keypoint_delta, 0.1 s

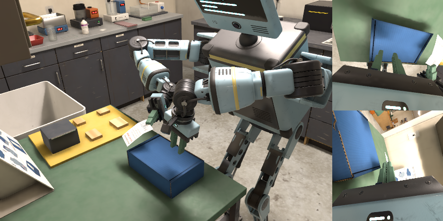R -91 570 943, -36 15 -92, -19 -98 -9, 0. L 8 566 777, -14 98 16, -64 -21 74, 26. Base. Camera 1562, -2 48 88, 100 5 0

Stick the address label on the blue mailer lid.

R520506472541496488543504488 L500500500 B500500500
